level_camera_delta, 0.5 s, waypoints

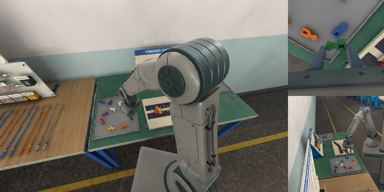R -75 585 355, 0 100 0, 61 0 79, 43. Base. Head 12 49. Camera 668, 0 75 66, 100 0 0

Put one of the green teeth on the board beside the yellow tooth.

R652505566500429500490 B500500500
